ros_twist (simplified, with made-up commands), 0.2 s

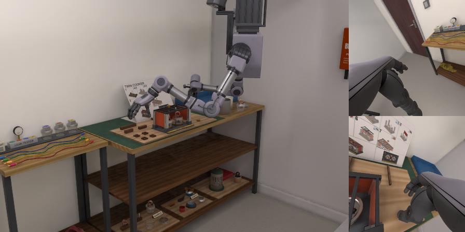R 396 -497 185, 0 0 -100, 27 -96 0, 47, tips 15 16 124, 23 78 125, 5 78 125, -11 40 66, -27 38 59. L 578 428 327, 12 -3 -99, -83 -55 -8, 96, tips 15 12 123, 26 -105 124, 5 -106 125, -16 -106 122, -40 -102 103. Base. Camera 76 2350 897, 15 -95 -28, -99 -16 0

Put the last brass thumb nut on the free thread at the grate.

right_twist: {linear: {x: -0.096, y: -0.066, z: -0.175}, angular: {x: 0.04, y: 0.02, z: 0.68}}
right_gripper: {position: 0.047}
right_thumb: {thumb_x: 0.000, thumb_y: 0.000, thumb_z: 0.000}
right_index: {index_x: 0.000, index_y: 0.000, index_z: 0.000}
right_middle: {middle_x: 0.000, middle_y: 0.000, middle_z: 0.000}
right_ring: {ring_x: 0.000, ring_y: 0.000, ring_z: 0.000}
right_little: {little_x: 0.000, little_y: 0.000, little_z: 0.000}
left_twist: {linear: {x: 0.000, y: 0.000, z: 0.000}, angular: {x: 0.00, y: 0.00, z: 0.00}}
left_gripper: {position: 0.096}
left_thumb: {thumb_x: 0.000, thumb_y: 0.000, thumb_z: 0.000}
left_index: {index_x: 0.000, index_y: 0.000, index_z: 0.000}
left_middle: {middle_x: 0.000, middle_y: 0.000, middle_z: 0.000}
left_ring: {ring_x: 0.000, ring_y: 0.000, ring_z: 0.000}
left_little: {little_x: 0.000, little_y: 0.000, little_z: 0.000}
cmd_vel: {linear: {x: 0.000, y: 0.000}, angular: {z: 0.00}}
